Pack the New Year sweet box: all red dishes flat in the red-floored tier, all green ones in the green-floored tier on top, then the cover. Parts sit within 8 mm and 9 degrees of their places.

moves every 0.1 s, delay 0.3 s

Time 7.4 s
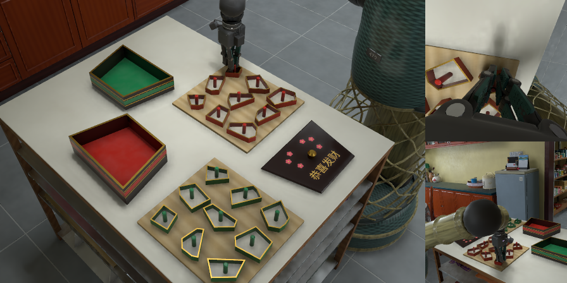C548 R518748571500600500576500565011e532646681

R500477498e505497505
R497465493e506488500
R492459486500499500500e504481492
R485462474500496500500e497475477
R479472465500493500500e490474464
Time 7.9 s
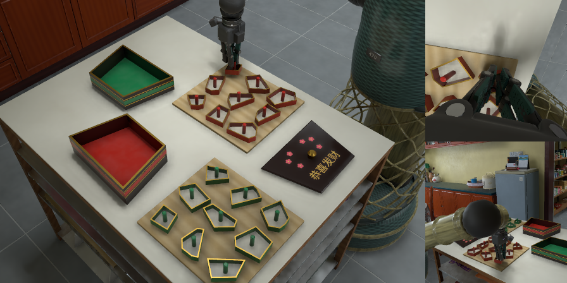C548 R517742570500600500576500565011e534644682

R475483458500489500500e484478455
R474491455500486500500e482485453
R473497455500485500500e481491452
R472499455499484501500e482495453
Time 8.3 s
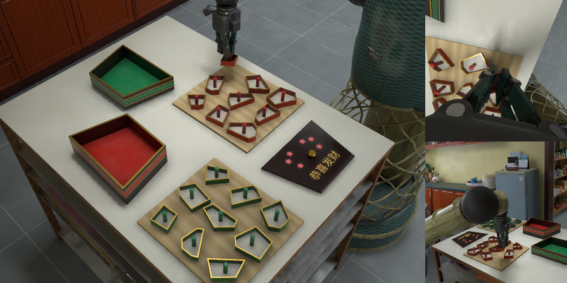C548 R510727558500600500571500571011e530634668

R472500454499484501500e483498454
R473501454499484501500e483502454
R473501454499483500500e484505455
R472501455499483500500e486506455
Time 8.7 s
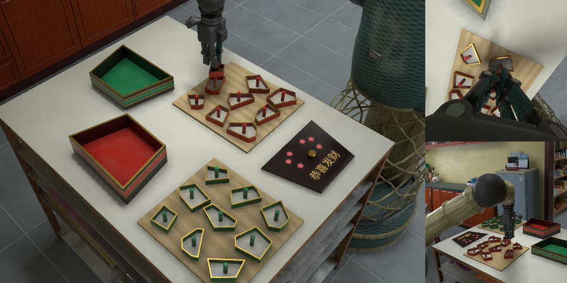C548 R500726541501600501555499583011e524631652

R472501455499484501500e487508455
R472500455499484501500e488510455
R472500455499484501500e489512455
R472501455499484501500e491513455
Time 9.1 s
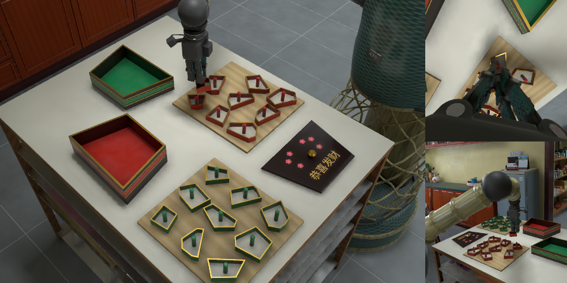C548 R488726522501600501533499594011e517632632

R472501454499483501500e492515453
R472501455500483501500e494517452
R472501455500484501500e495519452
R473501455499485501500e497520451
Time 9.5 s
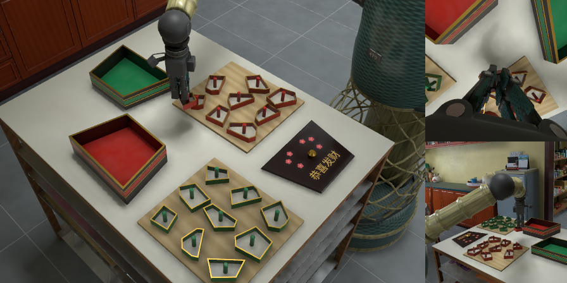C548 R476726502501600500510500599011e512637612

R473501456499486501500e500520451
R474502459500489501500e503521451
R477504465500493501500e504520457
R482505472500496501500e505518464
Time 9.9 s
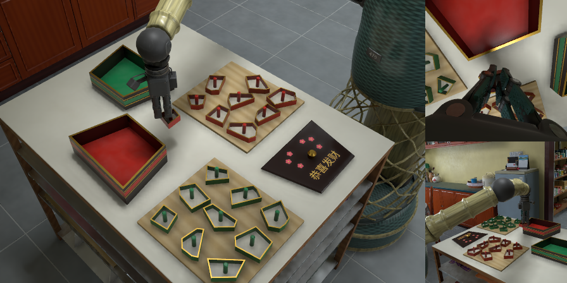C548 R463726480501600500483500599011e510648585

R487506482500498502500
R492506489
R496504496
hold
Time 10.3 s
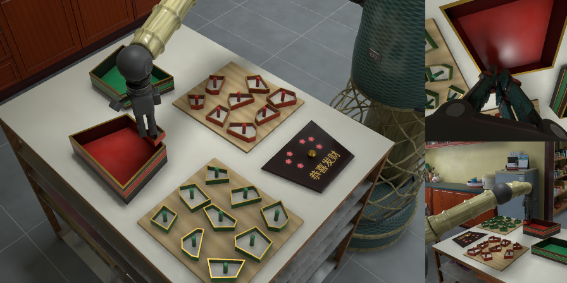C548 R454727466501600500474500597011e512656568

R499500501499500500500
hold
hold
R500505500
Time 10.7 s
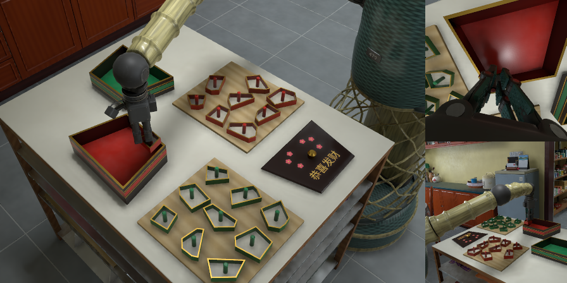C548 R453729464500600500474500596011e513656566

R499511500
R499515499
R500516499
R502516500
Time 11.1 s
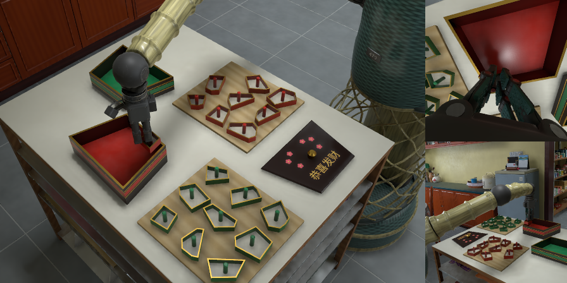C548 R453731464500600500474500596011e512658567

R502516501e496509501
R502515500
R502515500
R502511500
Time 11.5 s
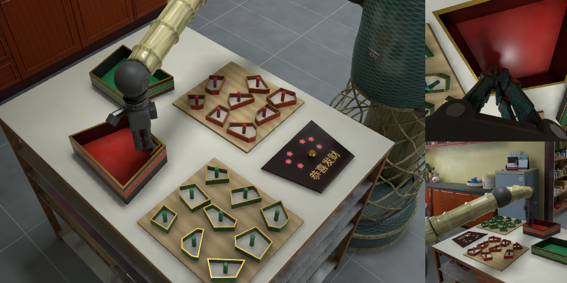C548 R453738464500600500474500596011e511661566

R503508500
R502505500
R501504500
hold
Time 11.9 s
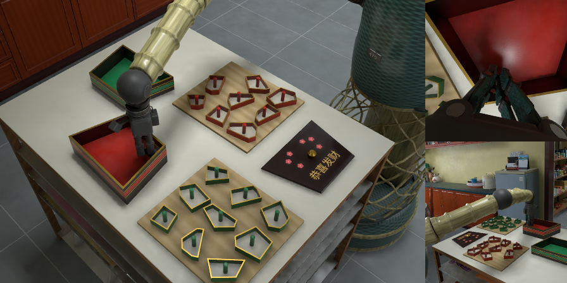C548 R453743464500600500474500596011e511663567

hold
hold
R500500500500500500510
R500500500500500500505
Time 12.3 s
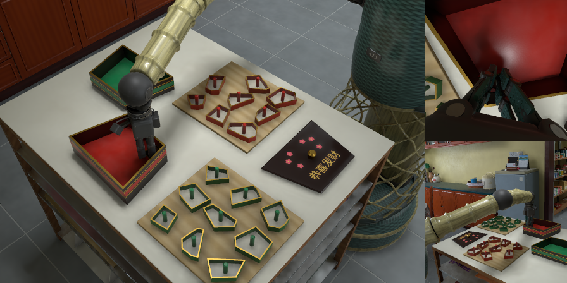C548 R453745464500600500474500596011e511663567

hold
hold
R500494500
R501485500
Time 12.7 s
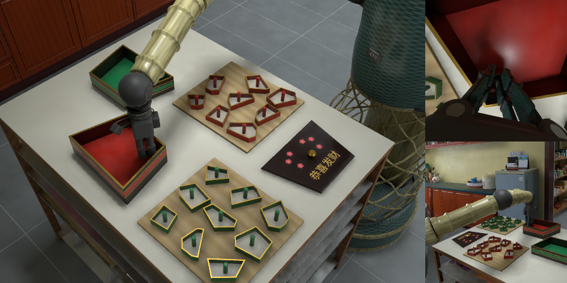C548 R453745464500600500474500596016e511663567

R505477508500499500512e499487512
R512474521500497500500e497478529
R518477534500494500500e495475543
R522485542500491500500e494478551
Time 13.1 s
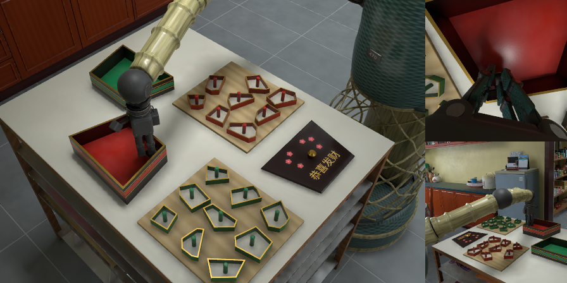C548 R454740465500600500473500596019e511660569

R523492544501488499500e495483553
R524497545501487499500e497486553
R525499545500487499500e498490552
R525499546500487499500e500492552
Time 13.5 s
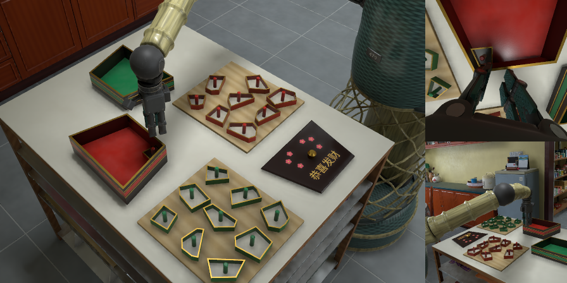C548 R462733479499600499464500593028e509652584

R525500546501487499500e501494550
R525502545501487499500e502497549
R524504544501487499500e503500547
R522507542501488499500e504503544
